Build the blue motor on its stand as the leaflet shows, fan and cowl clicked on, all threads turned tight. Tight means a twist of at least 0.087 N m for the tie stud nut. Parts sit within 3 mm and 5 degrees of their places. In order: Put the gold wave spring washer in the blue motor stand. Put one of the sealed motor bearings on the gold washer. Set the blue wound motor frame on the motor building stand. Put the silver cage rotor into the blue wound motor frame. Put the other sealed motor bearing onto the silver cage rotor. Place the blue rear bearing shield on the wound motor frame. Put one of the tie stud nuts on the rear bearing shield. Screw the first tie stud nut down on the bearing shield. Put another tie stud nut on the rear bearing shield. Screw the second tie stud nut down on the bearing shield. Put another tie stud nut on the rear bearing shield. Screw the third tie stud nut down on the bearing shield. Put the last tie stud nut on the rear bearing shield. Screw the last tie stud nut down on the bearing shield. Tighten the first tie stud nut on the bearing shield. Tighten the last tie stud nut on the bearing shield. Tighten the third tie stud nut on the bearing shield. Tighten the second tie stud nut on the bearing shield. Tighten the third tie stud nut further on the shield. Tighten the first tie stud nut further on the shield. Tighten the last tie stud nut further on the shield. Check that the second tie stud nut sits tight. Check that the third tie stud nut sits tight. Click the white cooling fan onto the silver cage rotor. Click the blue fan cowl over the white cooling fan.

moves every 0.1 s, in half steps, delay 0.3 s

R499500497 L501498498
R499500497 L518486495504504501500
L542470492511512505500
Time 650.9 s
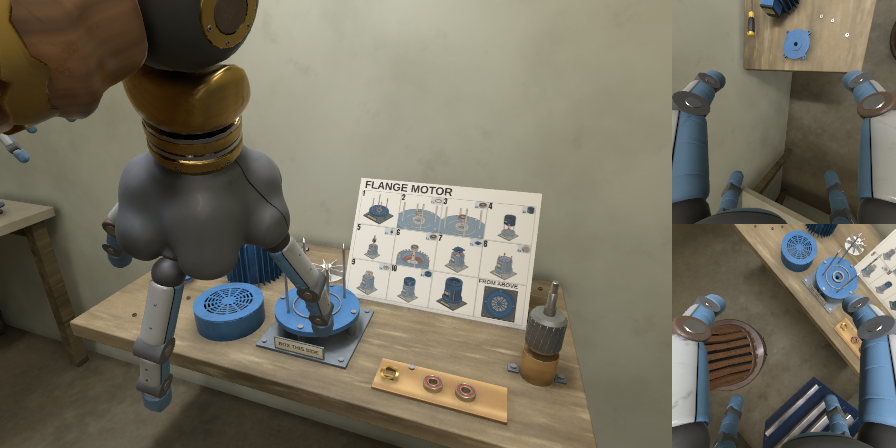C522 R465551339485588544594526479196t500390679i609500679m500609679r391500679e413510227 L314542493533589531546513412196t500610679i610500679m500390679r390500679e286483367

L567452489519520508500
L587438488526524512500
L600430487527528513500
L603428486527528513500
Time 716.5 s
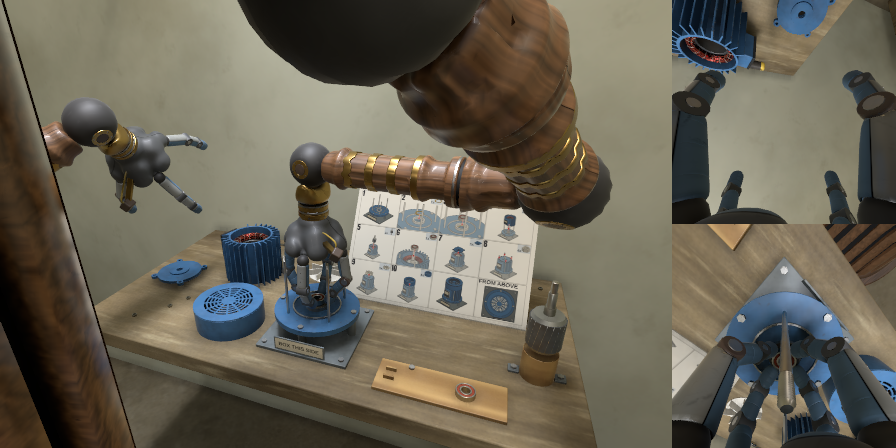C522 R484616437500600500407500538033t500474679i526500678m500527678r474500678e568540376 L395564486505557582427558464196t500610679i610500679m500390679r390500679e313567376

Rt500499500
R501498498
Rt500503500i498500501m500498501r502500501
Rt500509500i492500500m500493500r508500500
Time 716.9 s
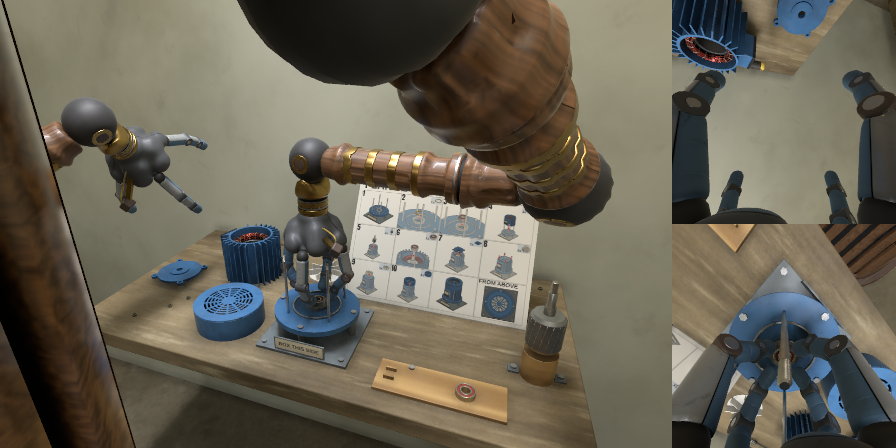C522 R484614437500600500407500538040t500470679i530500679m500529678r471500679e569539376 L395563486505557582427558464196t500610679i610500679m500390679r390500679e313567376

Rt500512500i488500500m500489500r512500500
Rt500502499i496500499m500497499r504500499
Rt500505497i492500496m500492496r508500496
Rt500503500i496500500m500496500r504500500
Rt500503501i497500501m500498501r503500501
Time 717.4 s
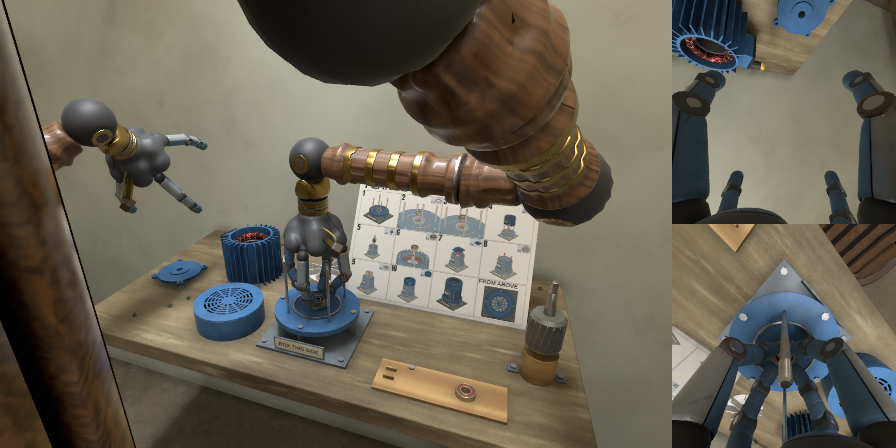C522 R484614437500600500407500538027t500478679i524500679m500524679r476500679e569539376 L395563486505557582427558464196t500610679i610500679m500390679r390500679e313567376

Rt500502502i499500502m500499502r501500502
R501500498t500501499i497500498m500498499r503500498
R501506498t500505497i492500496m500492496r508500496
R499512497t500501500i499500500m500499500r501500500
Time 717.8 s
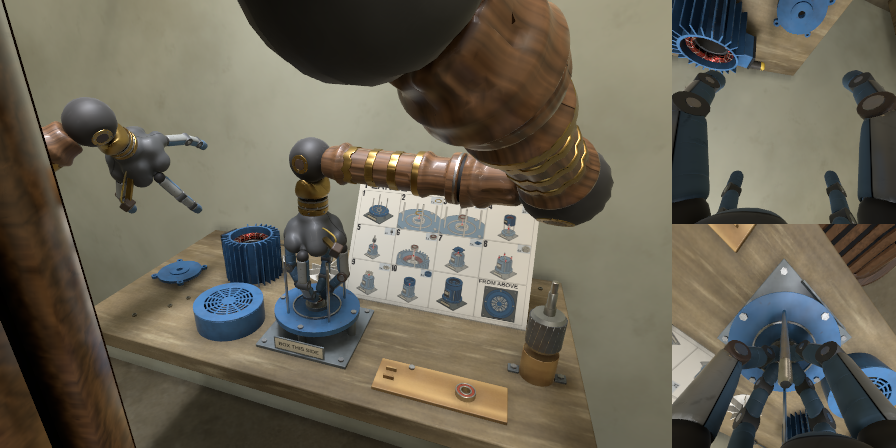C522 R484614437500600500407500538017t500482678i518500679m500519678r482500679e569539376 L395563486505557582427558464196t500610679i610500679m500390679r390500679e313567376

R499514497i502500502r498500502
R502512497t500498501
R502512497t500500499i501501501m500499500r501500500
Rt500503498i497501498m500495497r505500497
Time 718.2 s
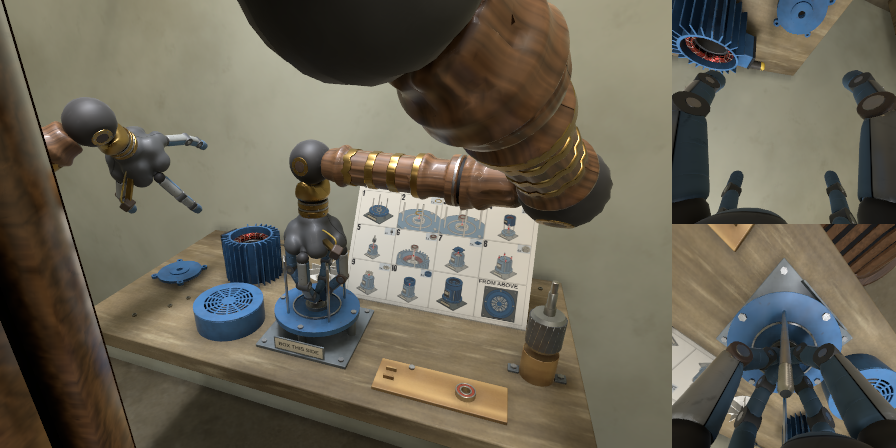C522 R484616437500600500407500538010t500485677i513500676m500514676r487500677e568540376 L395563486505557582427558464196t500610679i610500679m500390679r390500679e313567376

Ri497501499
Rt500505498i496500498m500495497r505500497
R501504498m500495498r504500498 L504500498499502502500
R501478498 L517508504492508512500
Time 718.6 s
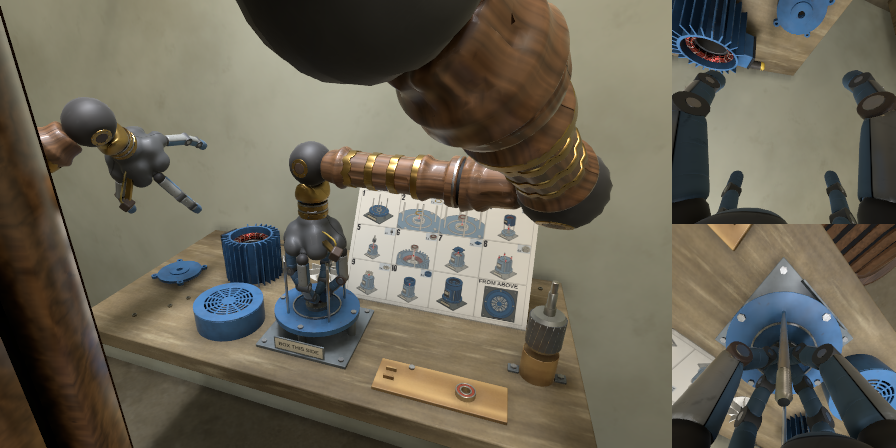C522 R484616437500600500407500538011t500484677i512500676m500515677r487500677e568540376 L395563485505557582427558464196t500610679i610500679m500390679r390500679e313567376

R501442498e509472511 L528518512483516522500
R500408500t500497502i506500504m500504503r494500504e514456519 L542528516475526531500e520474604
R499392497r494500503e512452522 L550534519469532537500e526464620
R506408494i505500503 L545528515473528530500
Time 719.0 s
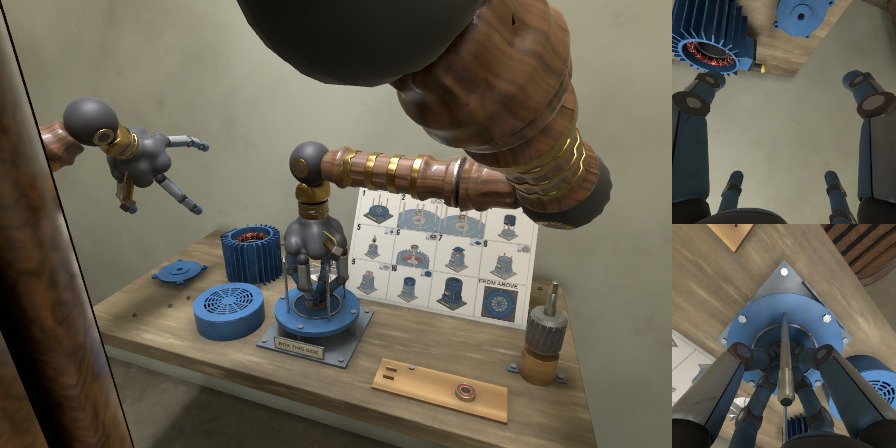C522 R484615437500600500407500538007t500487677i511500675m500513676r489500676e568539376 L397565486505559580424554465196t500610679i610500679m500390679r390500679e313566380

R506454494 L523510505486514514500
hold
R501498496 L499496494
hold
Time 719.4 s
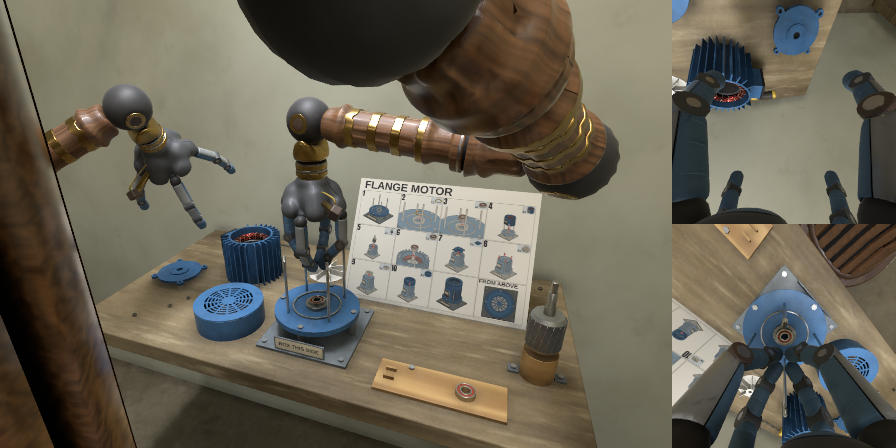C522 R484595437500600501407500538012t500484679i516500679m500516679r484500678e571530380 L406572490504576565408528474196t500610679i610500679m500390679r390500679e316559402

hold
R522458493505500496500 L527520510485520516500
R547422483511500491500 L555538522467542531500
R586432471518500483500 L571544528461552534500
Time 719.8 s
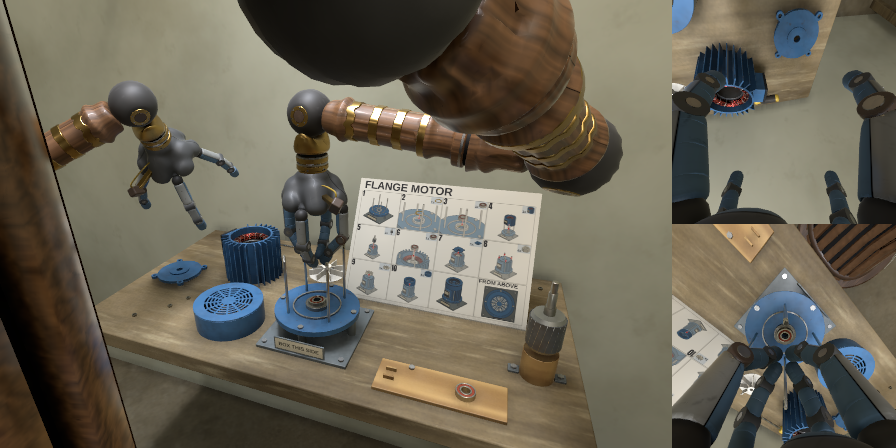C522 R484593436500600500407500538013t500484679i516500679m500516679r484500679e572530380 L407572490504577564407526475196t500610679i610500679m500390679r390500679e317558404

R621464458524500478500e580454426 L571546528457556532500
R637476449525500476500e587454404 L569546526456558526500
R637476449527500474500e580460394 L569544526458560520500
R636478451528500473500e573458385 L564544526460558514500
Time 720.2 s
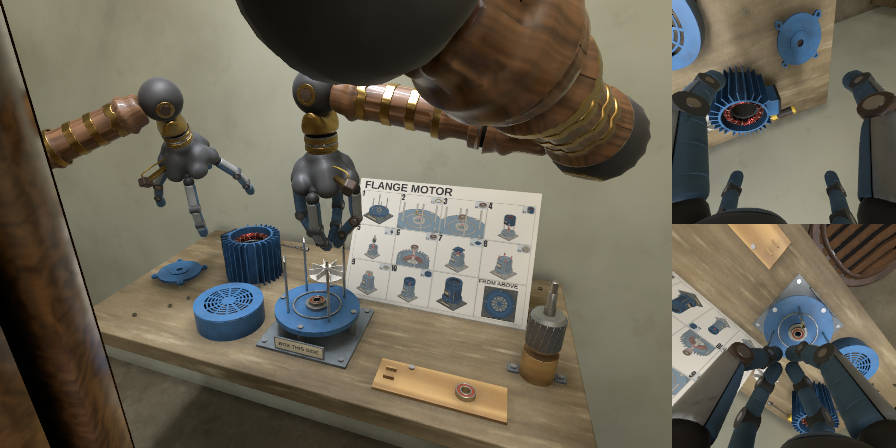C522 R495582434507599508407503538013t500484679i516500679m500516679r484500679e579523375 L416580494503588546400506496196t500610679i610500679m500390679r390500679e322548422

R635478452528502473500e567456377 L557542523463552509500
R635480452527502474500e561452365 L539542517473538504500
R635480452528500475500 L521540509486522500500
R636478451529500474500 L507526500496508499500
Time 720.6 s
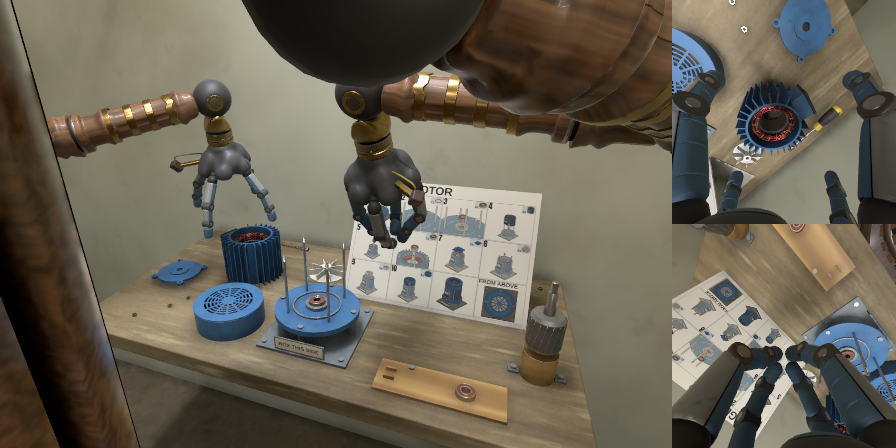C522 R525577425525593529409512539013t500484679i517500679m500516679r484500679e597514352 L431591499501599514409495541196t500610679i610500679m500390679r390500679e338535442

R633478451528500473500 L499508497500502500500
R626480454527500474500e506462353
R617482460524502478500e497468364
R592486470519500482500e490478395 L500500500
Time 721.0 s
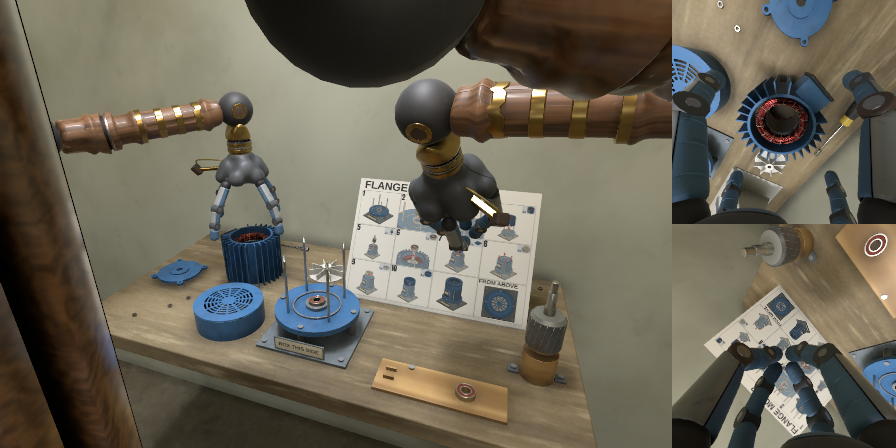C522 R556572416541578547412520543013t500484679i517500679m500516679r483500679e608504319 L437599501500600499419500558196t500610679i610500679m500390679r390500679e347533447

R564490480513500487500
R531496489509500494500
hold
R498498499
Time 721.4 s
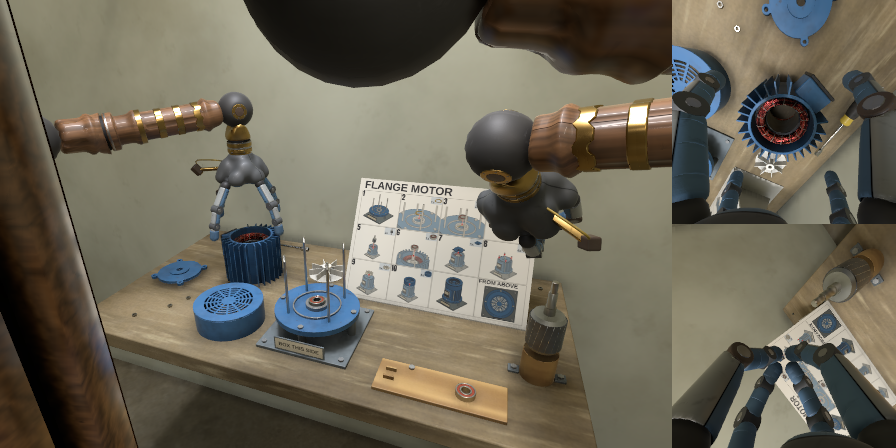C522 R581568407552561559416526547013t500484679i517500679m500516679r483500679e608496288 L437599501500600500419500558196t500610679i610500679m500390679r390500679e347533447

hold
hold
hold
L497498498
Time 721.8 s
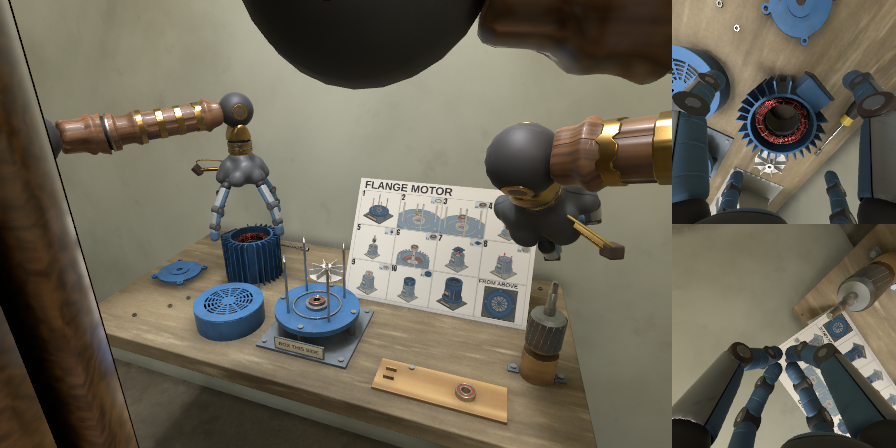C522 R585567406554557562416527548013t500484679i517500679m500516679r483500679e607496283 L437599501500600500419500558196t500610679i610500679m500390679r390500679e347534448

L496498499
R496498499
hold
R498498499
hold
L498508499
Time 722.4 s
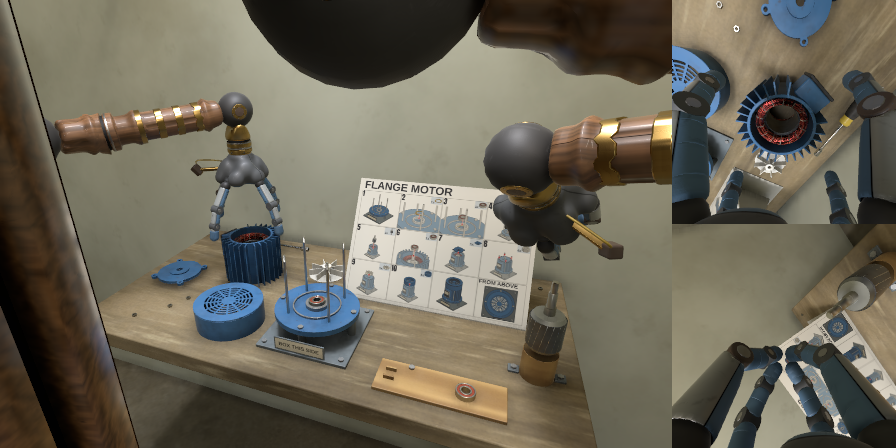C522 R585567407554557562416527548013t500484679i517500679m500516679r483500679e607496283 L437599501500600500419500558196t500610679i610500679m500390679r390500679e347534447

L498526499
L497540501500502500500
L497544501
L498546499501502498500
L498548499
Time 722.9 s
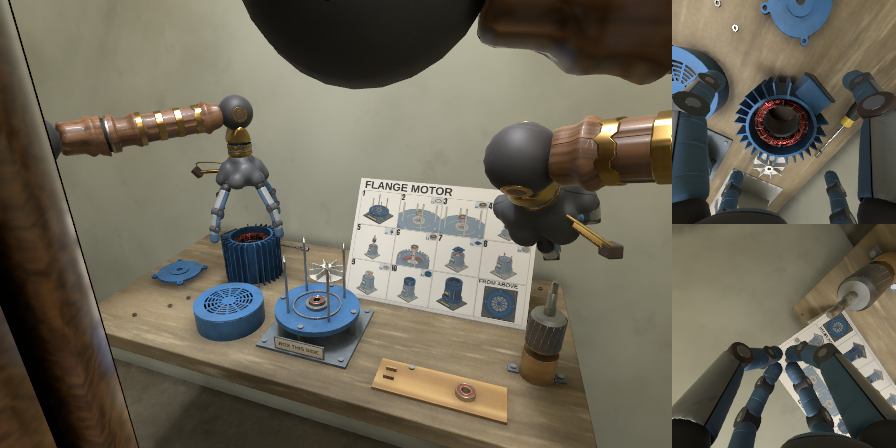C522 R585567406554557562416527548013t500484679i517500679m500516679r483500679e607496283 L437602501500600500419500558196t500610679i610500679m500390679r390500679e347535447

L497544498
L499536497
L498524499
L498510499
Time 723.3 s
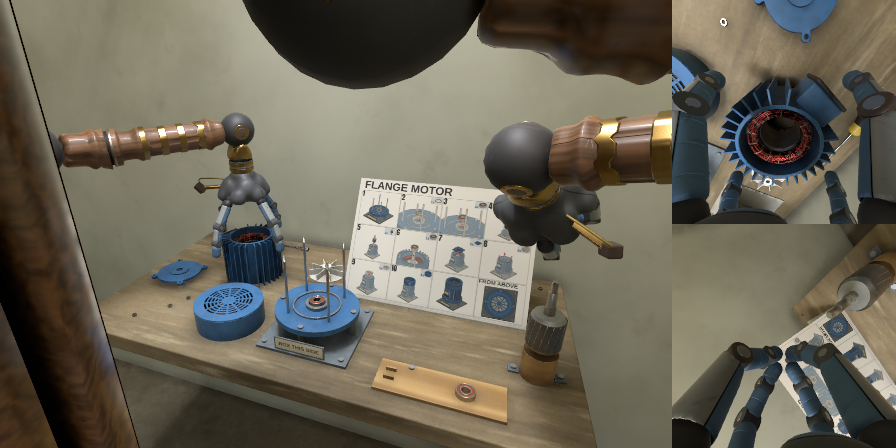C522 R585567407554558562416527548013t500484679i517500679m500516679r483500679e607496283 L436612502500600500420500559196t500610679i610500679m500390679r390500679e349539445

hold
hold
Lt500497500i497500500m500503500r503500500
Lt500495500i495500500m500505500r505500500
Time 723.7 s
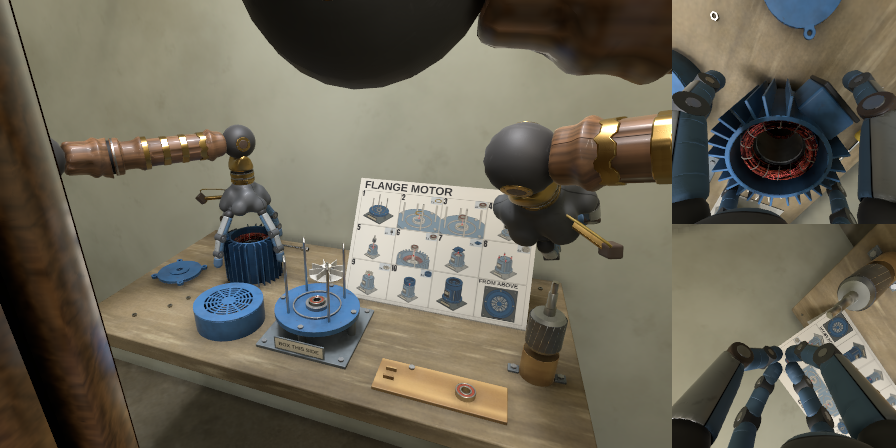C522 R585567407554558562416527548013t500484679i517500679m500516679r483500679e607496283 L437618502500600500420500559196t500610679i610500679m500390679r390500679e349542444

Lt500495500i495500500m500505500r505500500
Lt500496500i495500500m500505500r505500500
Lt500497500i495500500m500505500r505500500
Lt500497500i496500500m500504500r504500500
Li496500500m500504500r504500500
Lt500497500i496500500m500504500r504500500
Lt500497500i496500500m500504500r504500500
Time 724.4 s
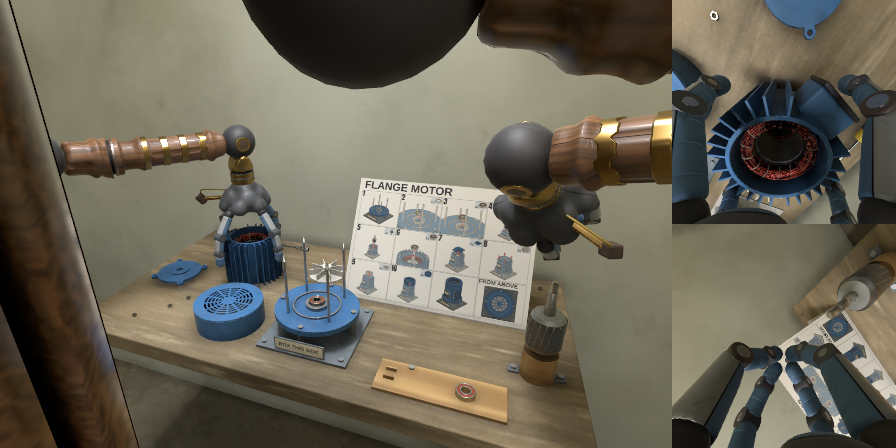C522 R585567407554557562416527548013t500484679i517500679m500516679r483500679e607496283 L437618502500600500420500559185t500603679i602500679m500398679r398500679e349542443

Lt500496500i496500500m500504500r504500500
Lt500497500i496500500m500504500r504500500
Lt500497500i496500500m500504500r504500500
Lt500497500i496500500m500504500r504500500
